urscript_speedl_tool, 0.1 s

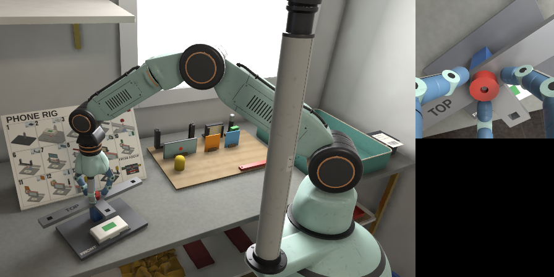R -279 664 817, 0 100 0, 93 0 -36, 39, tips 0 -28 147, 24 14 147, -24 13 147. Base. Camera 772, 4 48 88, 100 -8 0

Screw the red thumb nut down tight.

speedl(in_tool([0.000, 0.000, 0.000, 0.00, 0.00, 0.00]), a=5)
rq_move(186)
set_thumb([0.000, 0.000, 0.000])
set_index([0.000, 0.000, 0.000])
set_middle([0.000, 0.000, 0.000])
set_base([0.000, 0.000, 0.00])
